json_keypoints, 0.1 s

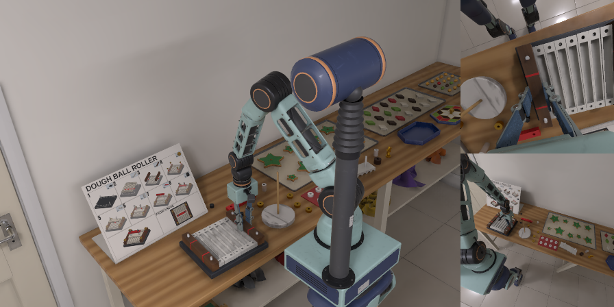R 417 51 62, 0 1 -100, 7 100 1, 27. Base. Camera -659 923 1210, 68 -52 -52, -64 -77 -6
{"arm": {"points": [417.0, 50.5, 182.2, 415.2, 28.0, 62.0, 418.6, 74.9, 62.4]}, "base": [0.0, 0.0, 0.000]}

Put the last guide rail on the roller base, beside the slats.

{"arm": {"points": [416.7, 49.4, 181.0, 415.4, 33.4, 60.9, 417.8, 66.6, 61.1]}, "base": [0.0, 0.1, 0.000]}
